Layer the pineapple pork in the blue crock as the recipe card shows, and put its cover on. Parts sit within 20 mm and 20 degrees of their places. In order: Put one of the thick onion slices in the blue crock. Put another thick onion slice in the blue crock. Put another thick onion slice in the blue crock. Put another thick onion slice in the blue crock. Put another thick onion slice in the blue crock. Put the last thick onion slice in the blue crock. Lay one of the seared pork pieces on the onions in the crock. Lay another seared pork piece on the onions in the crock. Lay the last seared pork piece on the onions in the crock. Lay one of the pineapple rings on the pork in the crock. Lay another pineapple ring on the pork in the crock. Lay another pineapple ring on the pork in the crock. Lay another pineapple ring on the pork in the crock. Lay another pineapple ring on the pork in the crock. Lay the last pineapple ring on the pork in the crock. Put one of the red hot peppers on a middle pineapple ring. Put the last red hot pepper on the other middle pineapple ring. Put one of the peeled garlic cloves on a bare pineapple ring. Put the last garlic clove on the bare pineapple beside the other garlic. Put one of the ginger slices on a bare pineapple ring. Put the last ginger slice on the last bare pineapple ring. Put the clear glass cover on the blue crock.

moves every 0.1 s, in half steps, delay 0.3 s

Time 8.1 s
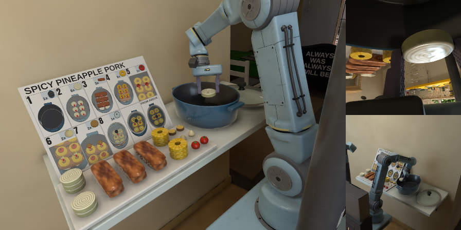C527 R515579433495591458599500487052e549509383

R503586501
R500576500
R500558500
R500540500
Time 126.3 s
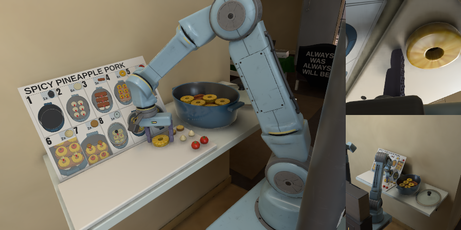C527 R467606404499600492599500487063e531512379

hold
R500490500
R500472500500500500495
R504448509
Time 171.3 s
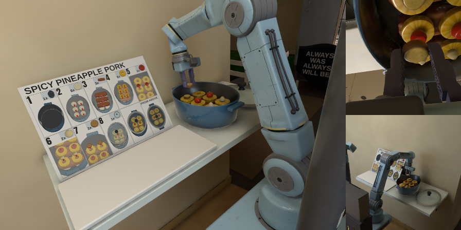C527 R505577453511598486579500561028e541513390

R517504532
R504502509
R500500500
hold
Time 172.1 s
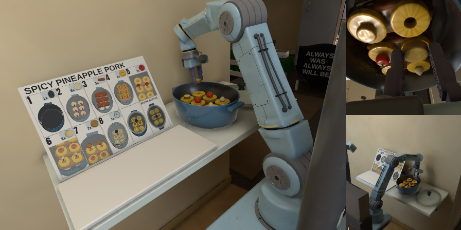C527 R514579468511598486579500561028e540517401

R499544498
R499536498
R500524500
R500512500
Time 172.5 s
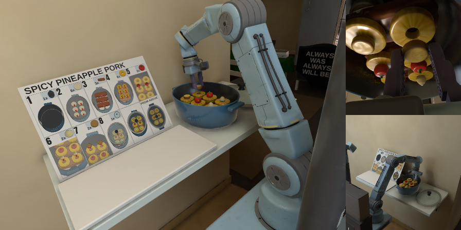C527 R514587467511598486579500561028e540518402

hold
hold
hold
R500500500500500500510
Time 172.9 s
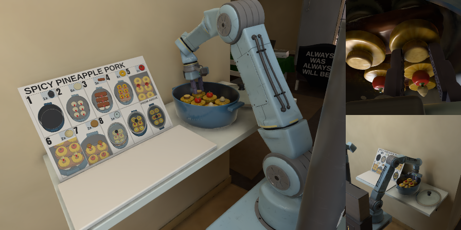C527 R514592467511598486579500561028e539518403

hold
hold
hold
R500496500
R499476498
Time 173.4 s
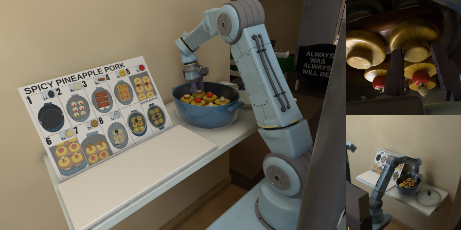C527 R514592467511598486579500561035e539518403

R504454500
R536444510
R568448521
R589458528
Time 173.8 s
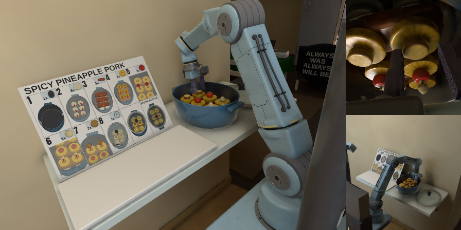C527 R514590467511598486579500561038e540518402

R596470529
R600476532
R601478531
R600480532500500500500
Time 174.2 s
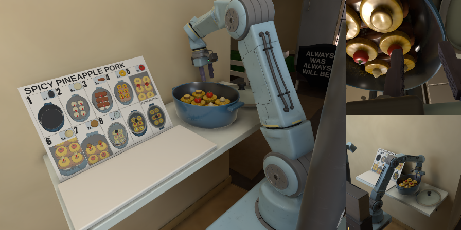C527 R526578470511598486579500561038e545516401

R596480529
R582484527
R565488520500500500500
R534494510
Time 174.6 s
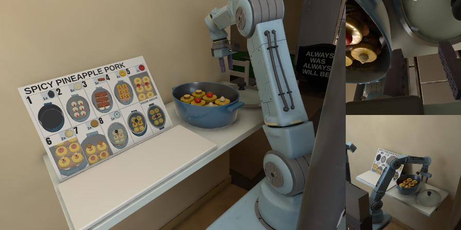C527 R549573477511598486579500561038e552516403

R512496503
hold
hold
R501528506500500500518
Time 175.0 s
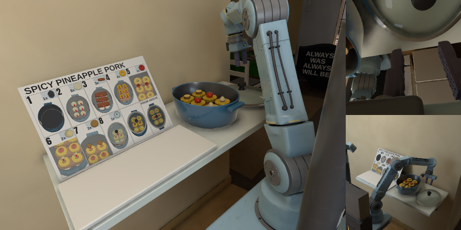C527 R563571480510598486579500561038e557517406

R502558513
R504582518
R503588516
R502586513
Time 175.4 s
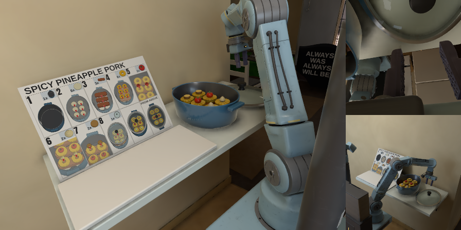C527 R563575481511598486579500561043e557517407

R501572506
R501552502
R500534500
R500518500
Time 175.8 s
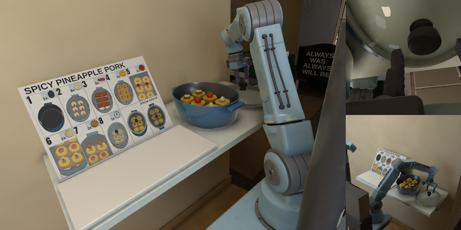C527 R564593484511598486579500561056e556521412

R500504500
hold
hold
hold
